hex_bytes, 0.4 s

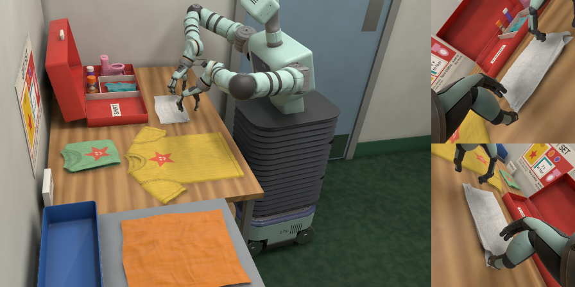R -108 839 1715, 1 100 0, -70 1 -71, 45, tips 12 10 104, 18 68 105, 3 68 105. L -52 833 1536, 0 100 0, 100 -1 7, 43, tips 12 -11 104, 18 -67 105, 3 -67 105. Base. Camera 1671, 4 55 84, 100 -7 0

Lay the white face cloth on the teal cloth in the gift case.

8BE91C7E17FA7F847068A80080080080181080080080080078C81C75780080080072E8008008008008008007FF7EF800800800800
